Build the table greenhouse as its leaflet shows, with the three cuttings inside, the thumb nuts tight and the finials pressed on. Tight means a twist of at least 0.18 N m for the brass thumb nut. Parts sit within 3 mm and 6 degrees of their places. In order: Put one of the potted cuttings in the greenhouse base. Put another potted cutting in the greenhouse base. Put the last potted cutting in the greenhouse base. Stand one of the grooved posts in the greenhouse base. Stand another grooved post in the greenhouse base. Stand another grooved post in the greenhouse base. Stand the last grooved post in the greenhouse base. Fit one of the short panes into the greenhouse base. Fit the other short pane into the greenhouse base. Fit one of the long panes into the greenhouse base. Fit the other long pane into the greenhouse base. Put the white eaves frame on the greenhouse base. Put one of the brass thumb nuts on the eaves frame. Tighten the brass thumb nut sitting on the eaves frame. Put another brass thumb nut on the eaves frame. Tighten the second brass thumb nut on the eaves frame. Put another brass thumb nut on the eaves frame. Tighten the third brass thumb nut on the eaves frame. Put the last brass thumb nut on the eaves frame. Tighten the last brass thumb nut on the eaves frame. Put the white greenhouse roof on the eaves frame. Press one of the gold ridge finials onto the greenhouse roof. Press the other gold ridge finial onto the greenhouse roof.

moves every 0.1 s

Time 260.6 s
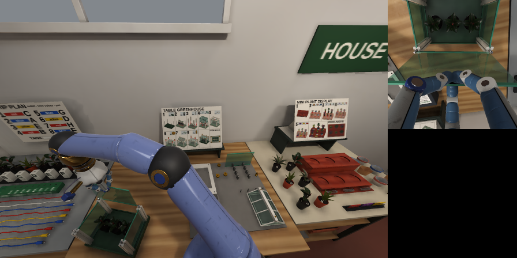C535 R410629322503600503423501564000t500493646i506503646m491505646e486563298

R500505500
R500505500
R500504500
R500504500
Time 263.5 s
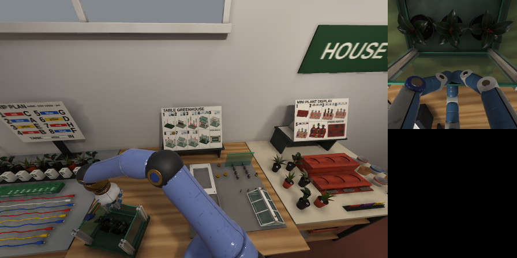C535 R410665321504600503423501563000t500493646i506503646m491505646e482572304

hold
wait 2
Rt500504498i495497497m506497497
Rt500501500i499500500m501500500
R501498500t500499500i501501500m499500500
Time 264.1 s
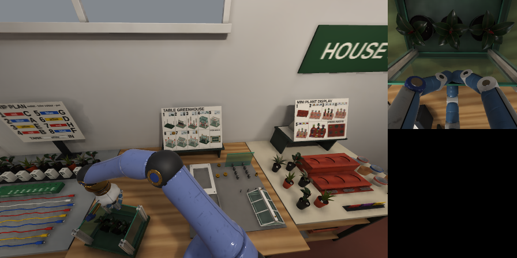C535 R410666321503600503423501563002t500492646i507503646m490506647e481572304

R501496500t500498500i501501500m499500500
R502487501t500498499i502501499m499501499
R506477503t500497499i502501499m498501499
R521473510t500491500i509505500m493504499
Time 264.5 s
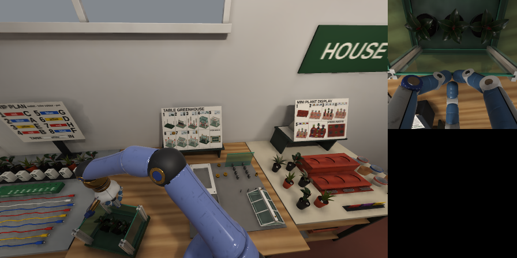C535 R412659322503600503423500563007t500489645i509505645m488507646e484569303

R536475518500499500500t500491501i508505501m495503500
R545483523499498500500
R548491525499498499500
R549497525500498499500
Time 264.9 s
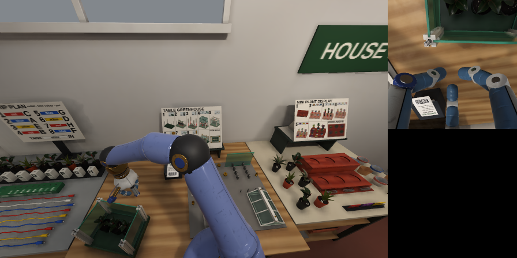C535 R431653332503600503421500561021t500481646i516509646m484510646e498559304

R550499524500498500500
R550500525499498500500
R549500525499498499500
R549500525499498499500
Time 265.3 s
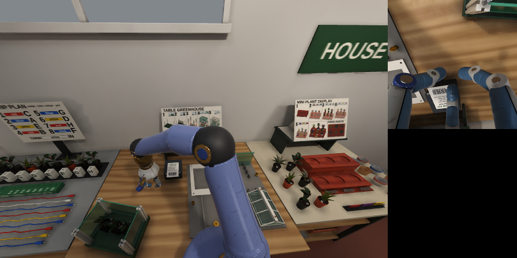C535 R452653343502600502419500559022t500481646i516509646m484510646e511553303

R550499525500498499500
R550499525500498499500e527494501
R549500524499498499500
R549500525499498500500
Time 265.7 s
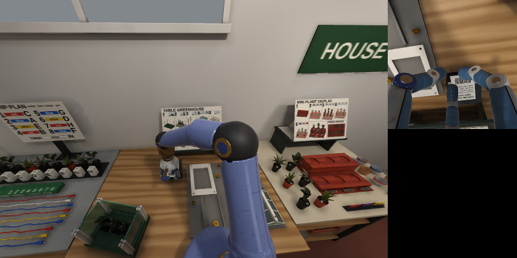C535 R474652354502600502417501556022t500481646i516509646m484510646e523550304

R549500525500498500500
R549500524
R549500524500498499500
R549500525
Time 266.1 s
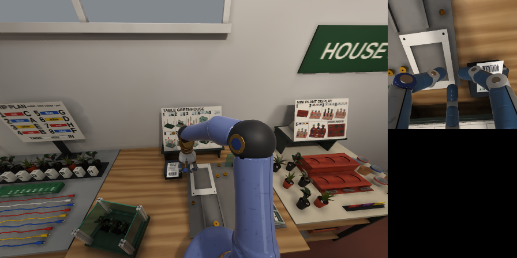C535 R495653365502600502416501554022t500481646i516509646m484510646e532549304

R550500525500498500500
R550500524500498500500
R549499524500498500500
R549500525500498499500
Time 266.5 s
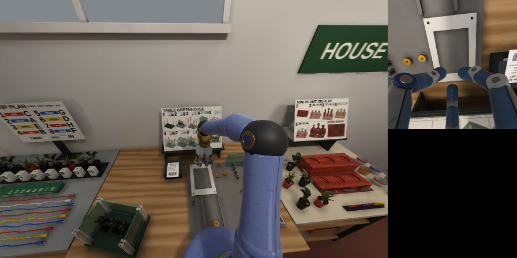C535 R516652375501600501414500551022t500481646i516509646m484510646e540551307

R550500525500498499500
R549500525500498500500
R549500524500498500500
R549500524
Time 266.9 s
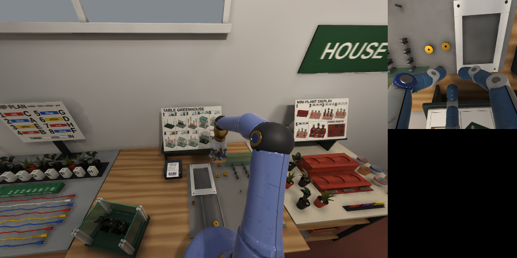C535 R538653386501600500412500548022t500481646i516509646m484510646e549556312

R549500525500499500500
R550500525500498500500
R550500524
R549500524501498499500
